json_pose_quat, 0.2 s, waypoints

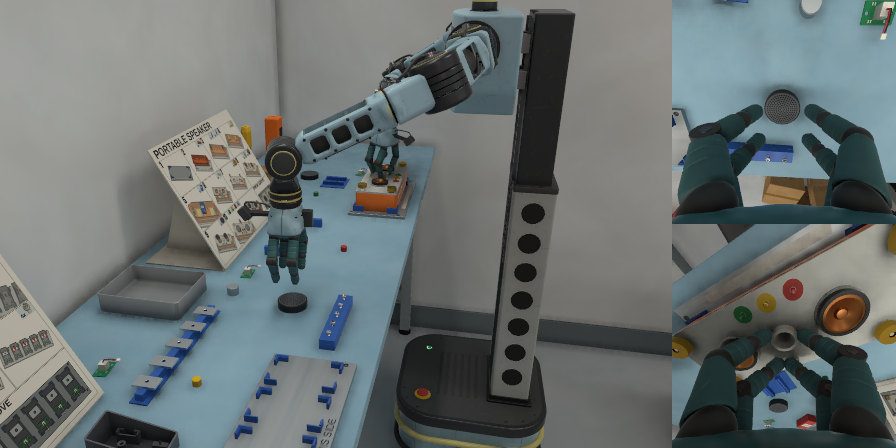R 304 -32 84, 13 -6 -99, 43 90 0, 24, tips 19 -20 131, 19 21 131, -19 8 131, -19 -7 131. L 380 610 79, 0 0 -100, 8 -100 0, 42, tips 19 29 131, 19 -30 131, -19 -29 131, -19 29 131. Base. Camera 64 1582 597, 21 -90 -39, -98 -22 -1
{"right": {"position": [0.304, -0.032, 0.084], "rotation": [0.068, 0.219, 0.973, -0.016], "gripper": 0.024, "thumb": [0.019, -0.020, 0.131], "index": [0.019, 0.021, 0.131], "middle": [-0.019, 0.008, 0.131], "ring": [-0.019, -0.007, 0.131]}, "left": {"position": [0.380, 0.610, 0.079], "rotation": [0.001, 0.999, 0.039, -0.001], "gripper": 0.042, "thumb": [0.019, 0.029, 0.131], "index": [0.019, -0.030, 0.131], "middle": [-0.019, -0.029, 0.131], "ring": [-0.019, 0.029, 0.131]}, "base": [0.000, 0.000, 0.000]}

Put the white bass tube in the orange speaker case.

{"right": {"rotation": [0.069, 0.219, 0.973, -0.015], "gripper": 0.039, "thumb": [0.019, -0.031, 0.131], "index": [0.019, 0.030, 0.131], "middle": [-0.019, 0.023, 0.131], "ring": [-0.019, -0.024, 0.131]}, "left": {"index": [0.019, -0.029, 0.130], "ring": [-0.019, 0.029, 0.132]}}
